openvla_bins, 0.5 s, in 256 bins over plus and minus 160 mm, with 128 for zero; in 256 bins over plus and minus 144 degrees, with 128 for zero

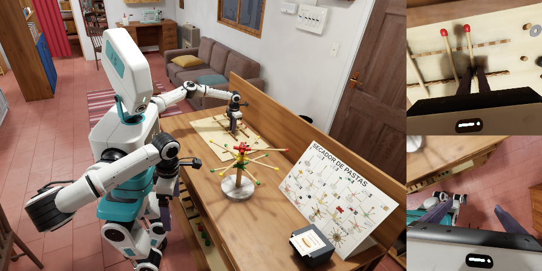R -104 243 816, -1 83 56, -11 56 -82, 128. L 200 -30 1700, -1 83 56, 43 51 -75, 17. Base. Camera 949, 1 -83 -56

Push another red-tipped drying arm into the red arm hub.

128 128 128 128 128 128 255 128 128 128 128 128 128 0 128 128 128
